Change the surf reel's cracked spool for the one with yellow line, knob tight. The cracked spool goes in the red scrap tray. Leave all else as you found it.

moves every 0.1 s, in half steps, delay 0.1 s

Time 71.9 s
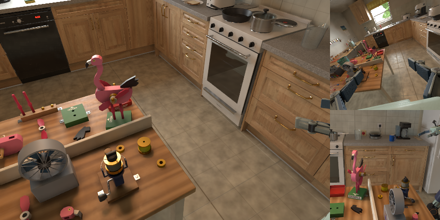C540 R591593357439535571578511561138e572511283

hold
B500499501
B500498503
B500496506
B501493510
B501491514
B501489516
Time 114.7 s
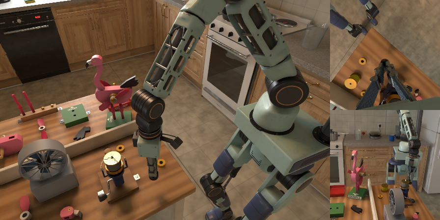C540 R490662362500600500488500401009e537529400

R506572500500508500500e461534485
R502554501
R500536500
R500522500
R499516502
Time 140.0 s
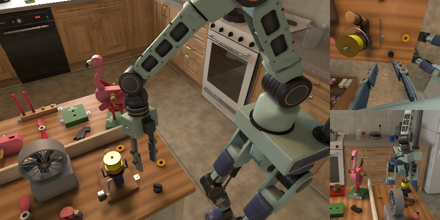C540 R484651364507598481566510575049e545524384

R518518495512466510500
R518518495510468507497
R520518495510466507496
R518520497510468507500
R516520496510472507500
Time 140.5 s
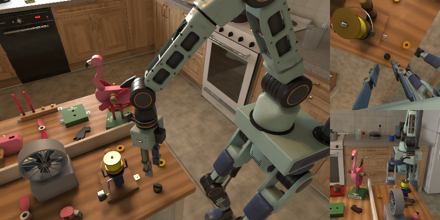C540 R489656362504600493538505592041e547523380

R511530497507478504500
R509544498505486504500
R504544499503492503500
R502532499
R502518501
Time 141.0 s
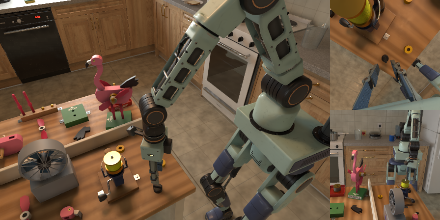C540 R492665362500600500520500598041e544526376

hold
hold
R498512499500500500496
R498528501500500500492
R498540501
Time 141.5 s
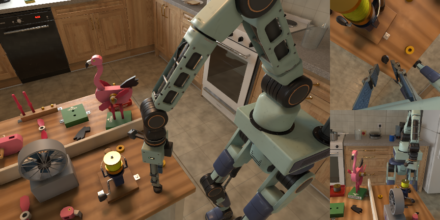C540 R492668362500600500520500598041e542527376

R499544502
R500540500
R500532500
R500522500
R498516499
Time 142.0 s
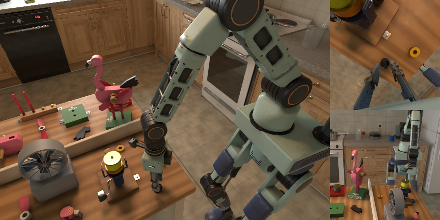C540 R492679362500600500520500598033e535533374

R500510500
hold
hold
R500500500500500500467
hold
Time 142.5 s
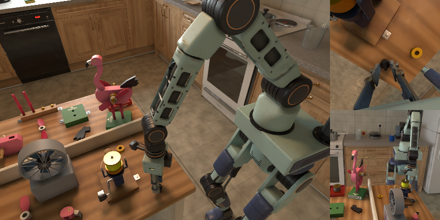C540 R492681362500600500520500598033e534535374

hold
hold
hold
hold
hold
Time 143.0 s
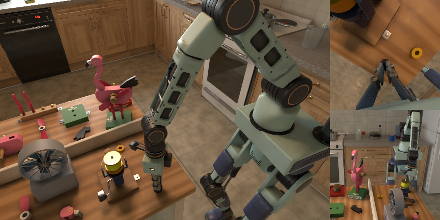C540 R492681362500600500520500598009e534535374

hold
R500484500
R500464500
R498440501500498500500
R492424500500494500500
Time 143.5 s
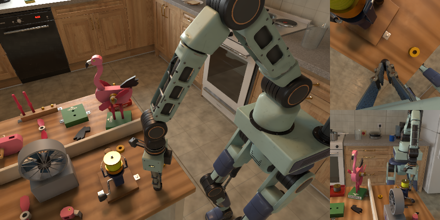C540 R492676362500600500520500598009e536532375

R481410501501486498500
R470402502501478498500
R460400503500470500500
R453402503500466500500
R449406502500464500500
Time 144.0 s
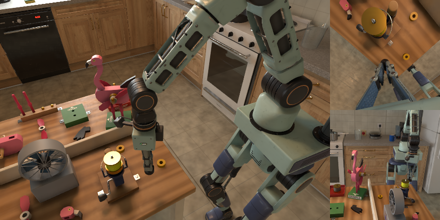C540 R484650363500600500501500600009e547523381

R445410503500462500500e496498536
R443426503500464500500e471510565
R436440505498466499500e451526584
R427460506498468499500e433546589
R423482507498472499500e420566583
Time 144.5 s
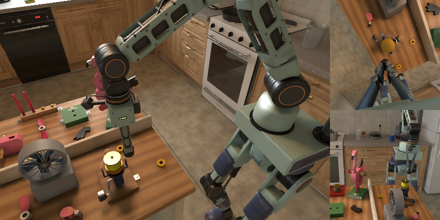C540 R468629364500600501467500595009e544524395

R432506506498480501500e427570567
R449526504498486501500e443564546
R473534501499490502500e463544527
R490530499e479524515
R498518499e491510508
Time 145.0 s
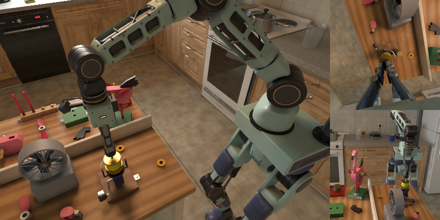C540 R455633365500600500453500588009e527540411

hold
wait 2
R500502500
R500508500
R502512501
R502512501
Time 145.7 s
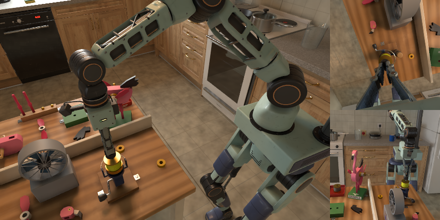C540 R455635365500600500453500588009e526541412

R502510501
R500512500
R500512500
R500512500
R500500500
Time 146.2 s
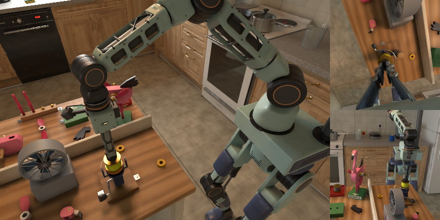C540 R455638365500600500453500588009e525542412

hold
hold
hold
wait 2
R501500498500530500500
R501500498500562500500
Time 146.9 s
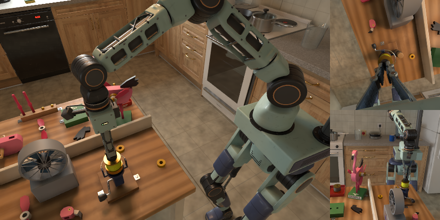C540 R455638365500600500453500588009e525542412

R501502498501584498500
R499502498501600498500
R499502498501606498500
R499502498501608498500
R499502498501608498500
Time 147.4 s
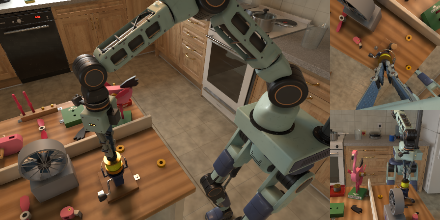C540 R455638365500600500531500595009e528538406

R499502496499610498500
R499502496499608498500
R499502496499608498500
R499502496499608498500
R499502496499608498500
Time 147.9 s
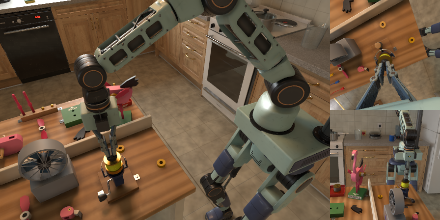C540 R455638366499600501598501522009e530534398

R499502496499608498500
R499502496499608498500e502498480
R499502496499608498500
R497504495499610498500
R497504495501610498500
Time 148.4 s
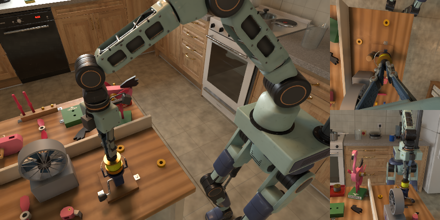C540 R456638366500600500569500428009e532533391

R497504495501608498500
R497504495501608498500
R497504495499608498500
R497504495499608498500
R497504495499608498500
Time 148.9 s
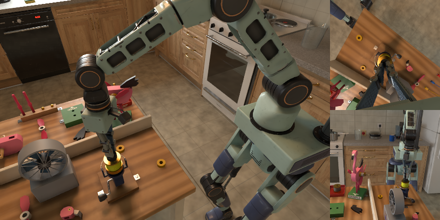C540 R456638366499600500473500404009e534532384

R497504495499610496500
R497504495499608496500
R497504495499606498500
R497504495498608499500
R497504495498608499500
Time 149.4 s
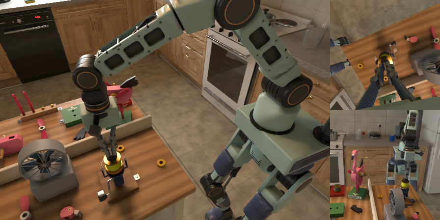C540 R455638366500600501404500473009e535533376

R499504496499608498500
R499506496499608498500e502508480
R499506496498606499500
R499506496500592500500
R499506496501574498500
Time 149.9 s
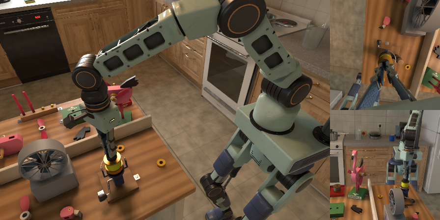C540 R455638366500600500427500568009e536534369

R499506496498542499500
hold
hold
R498500499500500500500
hold
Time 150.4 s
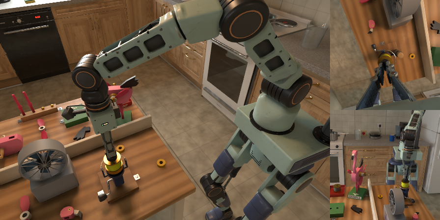C540 R455638366500600500455500589009e537535367

hold
hold
R500500500500500500500
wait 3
R500500500500496500537
R499502498500484500500
R499504496498466499500
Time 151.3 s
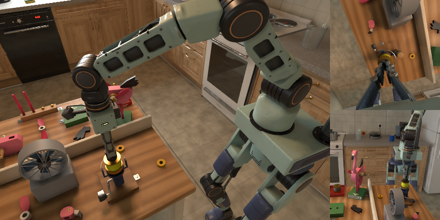C540 R455638366499600500455500589009e537535367

R499504498500436500500
R500502500500406500500
R500500500499392502500
R500498500499390502500
R500500500499390502500
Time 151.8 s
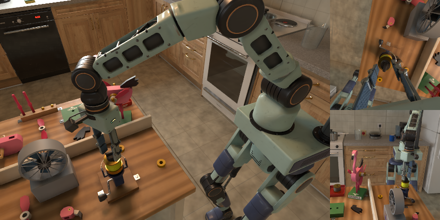C540 R455639365500600500409500542046e536534371

R500500500500392500500
R500500500500392500500
R500500500499392502500
R500500500498390501500
R500498500500392500500
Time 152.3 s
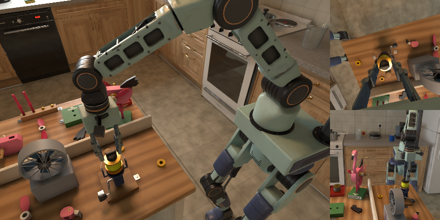C540 R455639365500600500419500442046e534533378

R499500502500390500500
R500500500499390502500
R500500500499392502500
R502500501499390502500
R500500500500390500500
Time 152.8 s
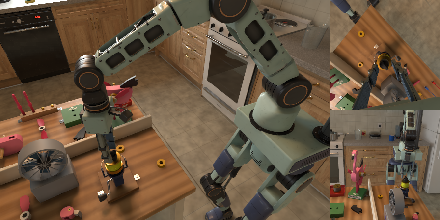C540 R455638365500600500509500400046e533533385

R500500500500392500500
R500500500500390500500e490506535
R499500502498390501500
R499500502498390501500
R500500500499392502500
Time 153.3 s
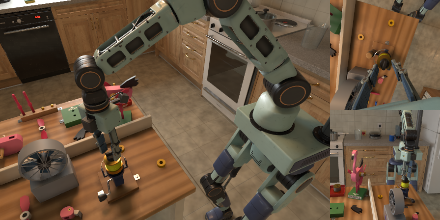C540 R455638365500600500591500458046e531534394

R501500498499392502500
R500500500499392502500
R499500502500390500500
R499500502500390500500
R500500500499392502500
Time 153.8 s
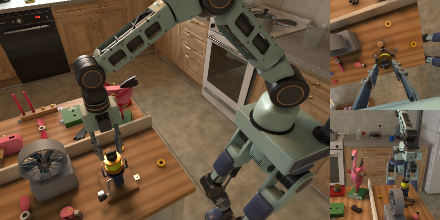C540 R455638365500600500582500557046e529536401

R502500501499390502500
R502500501499390502500
R500500500499394502500
R500500500500408500500
R500500500500426500460
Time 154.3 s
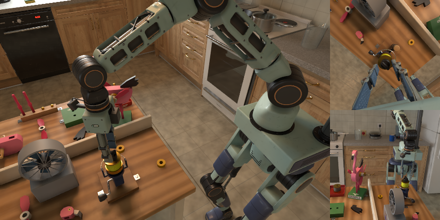C540 R455638365500600500493500600046e527540408

R498500499498452499460
R500500500498482499460
R500500500500520500465
R502500501500556500500
R501500498500584500500
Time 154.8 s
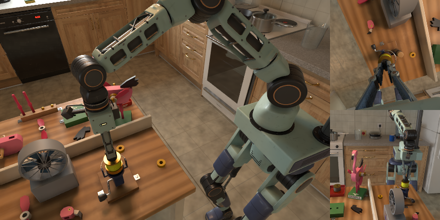C540 R455639365500600500463500593010e526541410

R501500498501600498500e506488479
R501500498501608498500
R501500498501608498500
R501500496501608498500
R501500496501608498500
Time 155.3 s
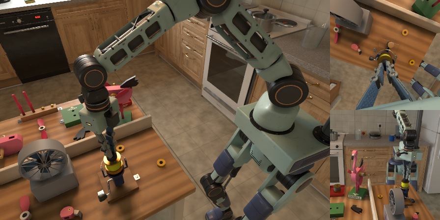C540 R455639366499600500552501585009e528537404

R499500496501610496500
R499500496499608496500
R499500496499608498500
R499502496500606500500
R499502496501606498500
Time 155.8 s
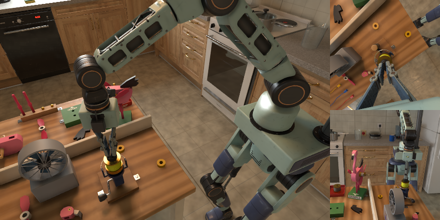C540 R455638366500600500600500499009e530534396

R497502495499608498500
R497502495501608498500
R497502495501608498500
R497502495501608498500
R497502495501608498500e504502478
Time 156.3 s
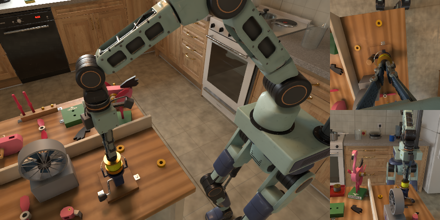C540 R456638366500600500551500414009e532533389

R497502495501610498500
R497502495501608498500
R497502495499608496500
R497502495499610496500
R497502497499608498500
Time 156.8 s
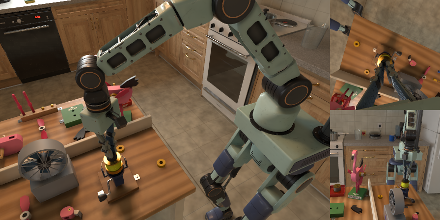C540 R456638366499600500453500412009e534532382

R497502497499608498500
R497502497499608498500
R497504497499606498500
R497504497499608498500
R499504498498608499500
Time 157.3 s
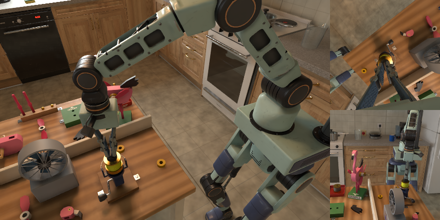C540 R455638365500600500400500495009e535533374

R499504496500608500500
R499504496501604498500
R499504496501592498500
R499504496501574498500
R499504496501542498500
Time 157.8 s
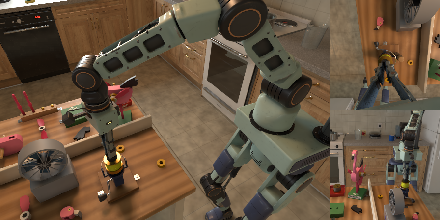C540 R455638366500600500440500580009e536535367

hold
hold
R498500499500500500500
hold
hold
